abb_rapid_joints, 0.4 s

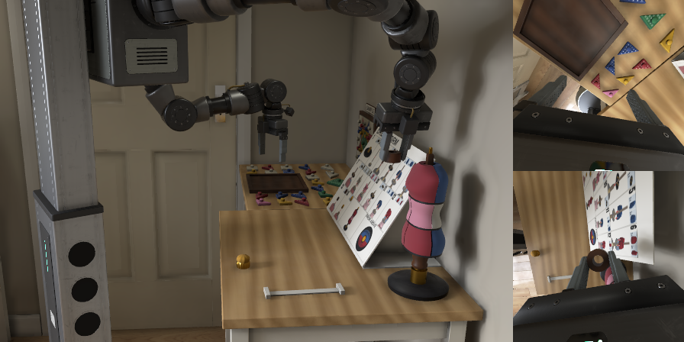R joints 102 67 -122 95 -54 16 51, 498 -459 274, 13 32 -94, 93 -36 0, 35. L joints 28 -7 -12 78 -1 -107 15, 571 134 141, 0 0 -100, 0 -100 0, 110. Torso joints 881. Base. Camera -397 -1294 556, 52 81 -26, 84 -53 1
T_ROB_R: MoveAbsJ [102.0,66.8,-121.9,94.7,-53.5,15.8,50.9], vmax, fine, tool0;
T_ROB_R: g_MoveTo 35.5;
T_ROB_L: MoveAbsJ [28.2,-7.0,-11.7,77.7,-1.4,-106.6,14.9], vmax, fine, tool0;
T_ROB_L: g_MoveTo 110.0;
Set_torso [881.4];
Set_base [0.0,0.0,0.0];

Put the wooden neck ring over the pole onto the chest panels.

T_ROB_R: MoveAbsJ [111.0,72.9,-120.4,87.4,-65.9,21.2,44.4], vmax, fine, tool0;
T_ROB_R: g_MoveTo 29.5;
T_ROB_L: MoveAbsJ [28.2,-7.0,-11.7,77.6,-1.4,-106.6,14.9], vmax, fine, tool0;
Set_base [0.0,-0.1,0.0];
